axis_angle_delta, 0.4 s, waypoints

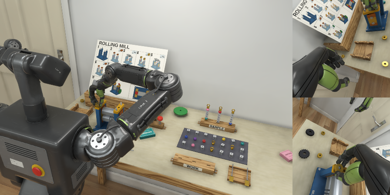R 431 35 159, 0 0 -100, 26 97 0, 16, tips 15 32 124, 24 64 126, 6 63 125, -10 40 65, -21 39 59. L 453 363 210, 0 0 -100, -71 70 0, 36, tips 15 -21 124, 21 -72 125, 4 -73 125, -12 -73 122, -27 -75 109. Base. Camera -484 -546 821, 81 29 -51, 35 -94 2

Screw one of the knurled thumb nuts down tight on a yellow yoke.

right position: -0.1 0.0 0.0; rotation: -0.05 -0.02 -1.00 9.0; gripper: 0.0; thumb: 0.3 2.7 -1.2; index: -0.3 -1.6 -0.6; middle: -0.1 -1.5 -0.6; ring: 0.0 0.0 -0.4; little: 0.1 0.0 -0.3
left position: 0.0 0.0 0.0; rotation: 0.10 -0.99 -0.03 0.1; gripper: 3.6; thumb: 0.0 0.1 0.0; index: 0.0 0.0 0.0; middle: 0.0 0.0 0.0; little: 0.0 0.0 0.0
base: 0.0 0.0 0.0
